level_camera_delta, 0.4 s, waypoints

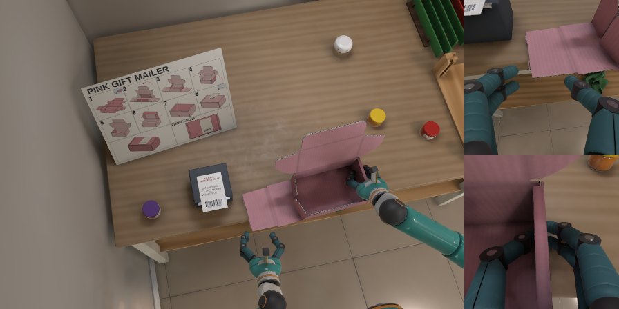R 401 1316 415, -15 69 70, 97 -3 24, 5, tips 0 -12 145, 12 10 147, -12 10 147. L 82 1308 204, -9 55 83, 100 7 6, 62, tips 0 40 146, 12 -39 147, -12 -39 146. Base. Camera 2146, 0 94 34, 100 0 0

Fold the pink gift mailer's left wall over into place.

R502511500503501500495t500509496i500492496m500493496 L495532499508481508500t500500500i500499499m500500500 B500500500
